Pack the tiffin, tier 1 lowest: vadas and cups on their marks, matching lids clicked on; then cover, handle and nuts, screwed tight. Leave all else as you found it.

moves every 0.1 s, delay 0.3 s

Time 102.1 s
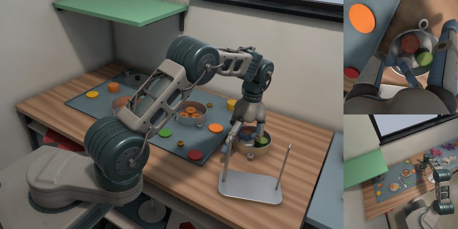C534 R569658445500600501570500429000t500492650i619500643m500507650r381500643e516569402

R500496500i507500494m500513506
Ri504500497
Rm500502501
hold
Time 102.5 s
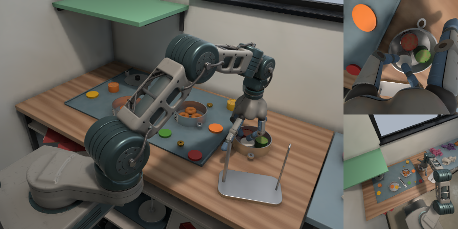C534 R569655444500600500570500429017t500481657i622500640m500517656r378500640e515568401

R500499500t500496500m500505500
R500491500t500484500m500516500
R499480500500499500500t500483500m500517500
R495477499500493500500
R489482497499485500500
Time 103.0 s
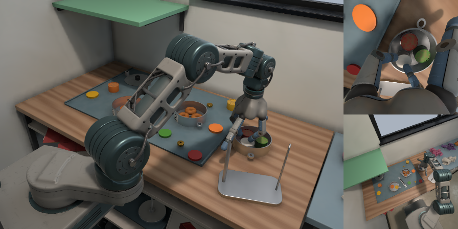C534 R569654444500600500570500429024t500478657i624500638m500522657r376500638e515567401

R483490495499476500500
R479498494499470500500
R477503494499467500500
R475505494499466500500
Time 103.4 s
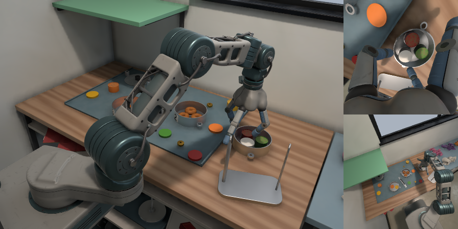C534 R567646444501600500577500437057t500462657i624500638m500538657r376500638e512564399

R473505493499465500500
R472505491498466500500e485494489
R470506490498466500500
R467507489498465501500
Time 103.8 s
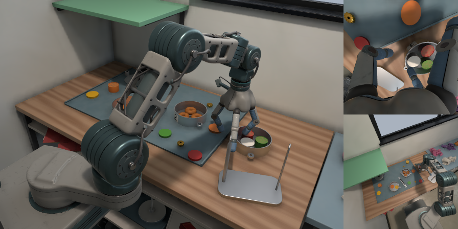C534 R557647442501600499598499479058t500461657i624500638m500538657r376500638e506559396

R465507488498465501500
R463507487498466501500
R464509486499470501500
R468512486499475500500
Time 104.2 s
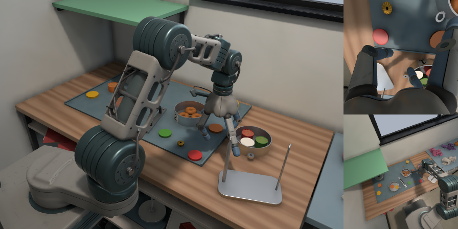C534 R542650437502600497593499537058t500461657i624500638m500538657r376500638e498555390

R478517487499486500500
R487521489500497501500
R494516493
hold
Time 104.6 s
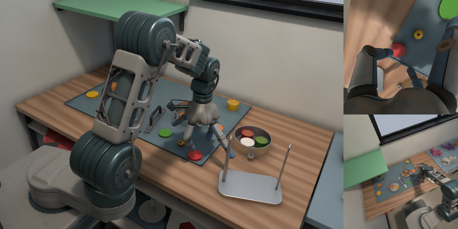C534 R528654432504600497570500571058t500461657i624500638m500538657r376500638e490551385

hold
hold
R501507500
R501513500
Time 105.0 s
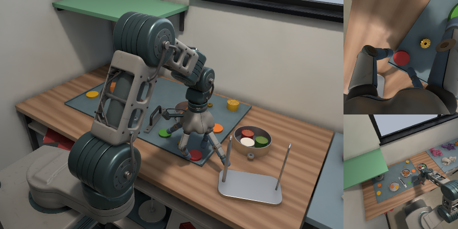C534 R525660430503600497570500571058t500461657i624500638m500538657r376500638e490551384

R500510500
R500503500500501499500
hold
R500500500500500500500
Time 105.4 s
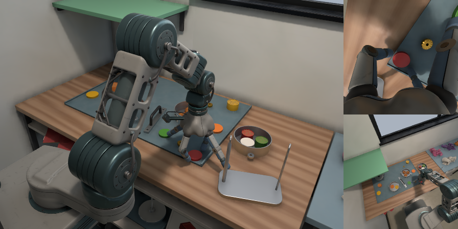C534 R526663430503600497570500571058t500461657i624500638m500538657r376500638e491552386

Rt500504500m500495500
hold
Rt500504500m500495500
Rt500504500m500495500
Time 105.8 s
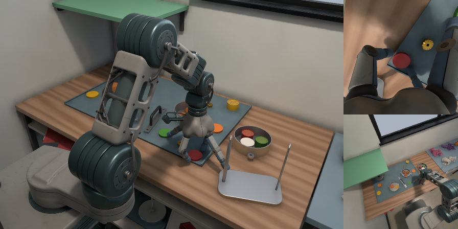C534 R525663430503600497571500571058t500461657i624500638m500538657r376500638e491552386

Rt500504500m500495500
Rt500504500
Rt500501500i499500501m500497499r501500501
Ri498500502r502500502
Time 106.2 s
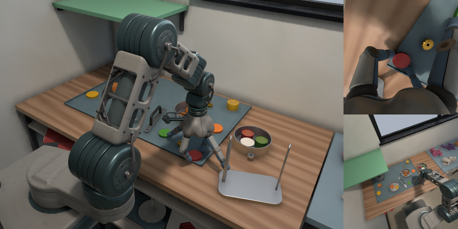C534 R526663430503600497571500571047t500466657i624500638m500533657r376500638e491552386

R500499500t500500499i497500503r503500503
R500492501500499500500t500501499m500498499
R502483503t500503499i498500502m500497499r502500502
R507479507499498500500
R514479513499499500500
R526481518500504500500e511507510
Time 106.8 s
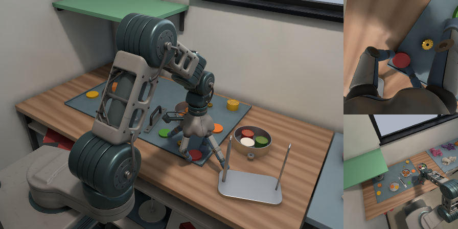C534 R526662430503600497570500571045t500467657i621500641m500531657r379500641e490552386

R535484521500510500500e518512517
R542487522500514500500e523515522
R544489525500515500500
R544489524500516499500
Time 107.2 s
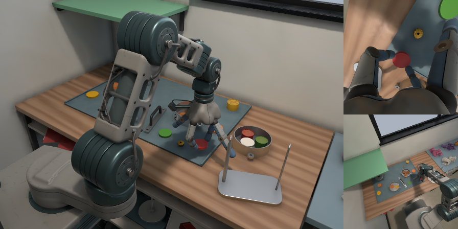C534 R532653435503600496571500571044t500468657i620500642m500531657r380500642e492552387

R544488524500516499500
R544489524501516499500
R543491523501515499500
R537494520500513499500
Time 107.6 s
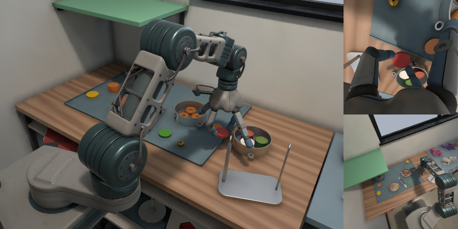C534 R551647444502600496585501553044t500468657i620500642m500531657r380500642e503559397

R530498517500511499500
R520506512500507499500
R512512506500504499500
R505509502
